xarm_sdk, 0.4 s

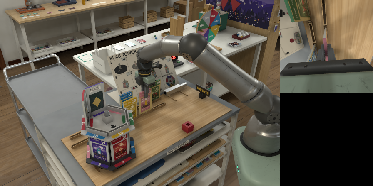R 555 -277 993, 0 0 -100, -72 70 0, 6. Base. Camera 389 890 1741, 14 -84 -53, -99 -15 -2
arm.set_servo_cartesian([554.6, -276.7, 992.7, -180.0, 0.1, -134.3])
arm.set_gripper_position(47)
base.move(0.0, 0.0, 0.0)

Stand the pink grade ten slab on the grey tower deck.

arm.set_servo_cartesian([549.5, -270.3, 1037.0, -179.9, 0.1, -129.3])
arm.set_gripper_position(0)
